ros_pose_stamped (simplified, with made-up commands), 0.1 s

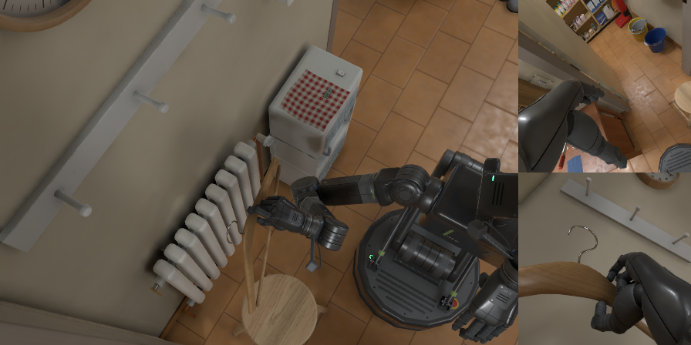R 381 -551 1156, 26 -89 -37, 5 -38 93, 21, tips 17 22 107, 17 72 107, 6 45 63, -11 43 56, -22 42 51. L 360 -27 1393, -9 0 -100, -100 0 9, 96, tips 15 12 123, 21 -106 124, 4 -106 125, -13 -107 122, -28 -104 102. Camera 661 -285 2447, -28 -22 -93, -52 85 -5
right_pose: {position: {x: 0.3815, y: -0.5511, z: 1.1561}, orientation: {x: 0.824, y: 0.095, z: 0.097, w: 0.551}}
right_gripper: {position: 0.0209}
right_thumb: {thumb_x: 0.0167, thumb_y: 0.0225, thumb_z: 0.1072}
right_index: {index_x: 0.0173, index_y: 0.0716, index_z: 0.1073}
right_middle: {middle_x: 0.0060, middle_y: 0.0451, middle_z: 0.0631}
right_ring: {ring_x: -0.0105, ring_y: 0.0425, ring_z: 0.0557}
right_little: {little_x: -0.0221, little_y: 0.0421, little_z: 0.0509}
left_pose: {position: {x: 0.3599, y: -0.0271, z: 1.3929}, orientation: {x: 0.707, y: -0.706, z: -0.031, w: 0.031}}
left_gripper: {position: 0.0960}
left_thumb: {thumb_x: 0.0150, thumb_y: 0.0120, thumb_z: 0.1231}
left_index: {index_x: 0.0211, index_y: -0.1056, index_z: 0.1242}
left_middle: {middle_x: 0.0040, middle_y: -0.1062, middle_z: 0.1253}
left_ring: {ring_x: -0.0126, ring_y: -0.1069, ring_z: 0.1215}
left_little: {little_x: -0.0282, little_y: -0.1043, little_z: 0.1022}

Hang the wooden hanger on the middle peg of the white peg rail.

right_pose: {position: {x: 0.3684, y: -0.5672, z: 1.2134}, orientation: {x: 0.796, y: 0.039, z: 0.105, w: 0.595}}
right_gripper: {position: 0.0055}
right_thumb: {thumb_x: 0.0179, thumb_y: 0.0394, thumb_z: 0.1001}
right_index: {index_x: 0.0197, index_y: 0.0558, index_z: 0.1011}
right_middle: {middle_x: 0.0060, middle_y: 0.0452, middle_z: 0.0631}
right_ring: {ring_x: -0.0108, ring_y: 0.0428, ring_z: 0.0553}
right_little: {little_x: -0.0214, little_y: 0.0412, little_z: 0.0516}
left_pose: {position: {x: 0.3593, y: -0.0270, z: 1.3929}, orientation: {x: 0.706, y: -0.706, z: -0.031, w: 0.032}}
